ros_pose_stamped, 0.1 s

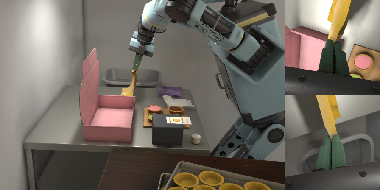R 496 -194 183, 28 1 -96, 96 -1 28, 2. L 499 26 185, 27 -2 -96, -96 2 -27, 2. Base. Camera 458 1451 580, 0 -94 -35, -100 -1 3
right_pose: {position: {x: 0.4960, y: -0.1936, z: 0.1832}, orientation: {x: 0.705, y: 0.696, z: 0.102, w: 0.097}}
right_gripper: {position: 0.0020}
left_pose: {position: {x: 0.4990, y: 0.0256, z: 0.1848}, orientation: {x: -0.694, y: 0.707, z: -0.103, w: 0.093}}
left_gripper: {position: 0.0019}
base: {forward: 0.0000, left: 0.0000, turn_left: 0.000}

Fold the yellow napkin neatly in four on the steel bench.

right_pose: {position: {x: 0.4904, y: -0.1935, z: 0.1798}, orientation: {x: 0.704, y: 0.696, z: 0.101, w: 0.097}}
right_gripper: {position: 0.0000}
left_pose: {position: {x: 0.4928, y: 0.0257, z: 0.1806}, orientation: {x: -0.694, y: 0.707, z: -0.102, w: 0.092}}
left_gripper: {position: 0.0000}
